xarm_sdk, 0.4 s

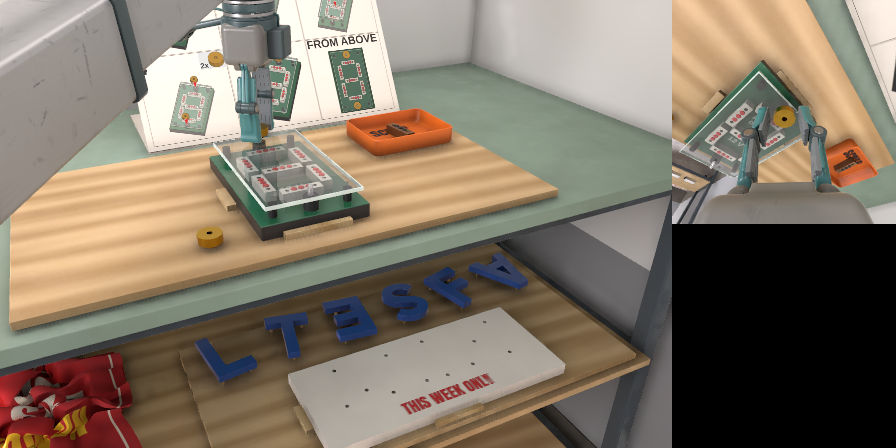R 586 673 70, 0 0 -100, 62 78 0, 37. Base. Camera 359 -74 347, 36 80 -48, 91 -42 -1
arm.set_servo_cartesian([585.9, 673.2, 69.8, -179.8, -0.2, 141.4])
arm.set_gripper_position(329)
base.move(0.0, 0.0, 0.0)

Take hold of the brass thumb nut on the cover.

arm.set_servo_cartesian([585.9, 673.3, 69.8, -180.3, -0.2, 205.1])
base.move(-0.2, 0.0, 0.0)
